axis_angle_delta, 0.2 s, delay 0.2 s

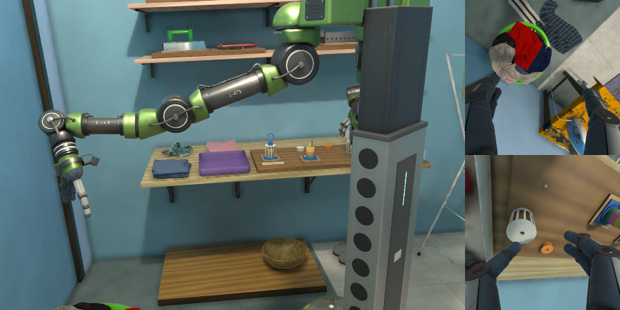R 427 -648 139, 32 8 -94, 22 96 16, 68, tips 0 -43 145, 12 42 147, -12 42 147. L 404 794 222, 0 0 -100, -100 0 0, 126, tips 0 75 145, 12 -74 147, -12 -74 147. Base. Camera -668 1106 676, 73 -62 -30, -66 -75 -4

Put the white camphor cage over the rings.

right position: -0.2 -3.3 -2.3; rotation: -0.30 0.70 0.65 24.9; thumb: 0.0 0.0 0.0; index: 0.0 0.0 0.0; middle: 0.0 0.0 0.0
left rotation: -0.46 0.89 0.01 0.1
base: 0.0 0.0 0.0
